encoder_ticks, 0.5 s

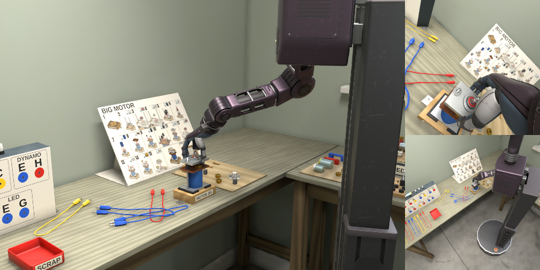R joints -6 40 -27 102 -3 -61 71, 389 -277 134, 0 0 -100, 88 -47 0, 56, tips 13 6 104, 20 76 106, 5 72 105, -8 34 55, -18 33 50. Torso joints 925. Base. Camera 66 1108 599, 20 -94 -26, -98 -21 0
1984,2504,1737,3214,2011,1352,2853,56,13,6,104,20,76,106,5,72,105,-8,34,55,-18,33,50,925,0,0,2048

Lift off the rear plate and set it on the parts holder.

1984,2504,1737,3214,2011,1352,2854,37,14,23,103,20,69,106,5,62,103,-8,34,52,-17,33,47,925,0,0,2048
